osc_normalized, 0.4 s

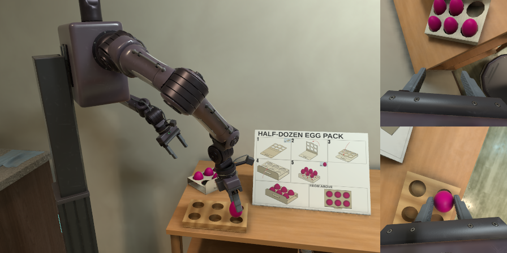R 374 -395 84, 20 -14 -97, -31 -95 7, 42. L 404 84 119, 46 -26 -85, -87 -33 -37, 74. Base. Camera -199 -1147 677, 45 84 -31, 87 -49 -5

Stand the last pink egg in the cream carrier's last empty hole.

[0.032, 0.160, 0.269, 0.018, -0.008, 0.244, 0.28, 0.000, 0.000, 0.000, 0.000, 0.000, 0.000, -0.34, 0.000, 0.000, 0.000]
